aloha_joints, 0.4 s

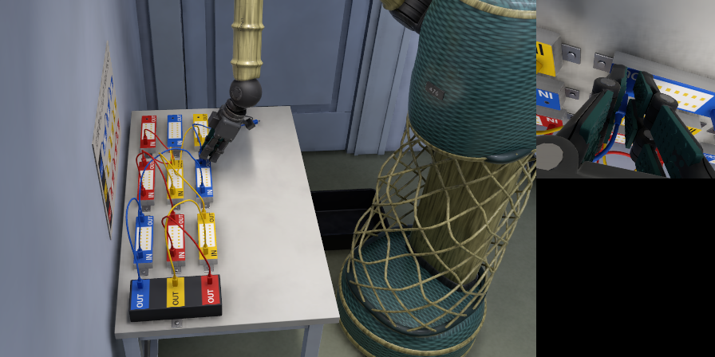R joints 132 26 7 122 -124 -32 131, 679 -352 63, 38 -21 -90, 50 87 0, 11. Torso joints 713. Camera 1385 810 1219, -46 -58 -68, -81 59 4
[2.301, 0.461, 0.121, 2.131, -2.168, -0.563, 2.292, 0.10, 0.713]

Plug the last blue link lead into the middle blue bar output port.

[2.277, 0.472, 0.130, 2.124, -2.191, -0.575, 2.304, 0.00, 0.713]
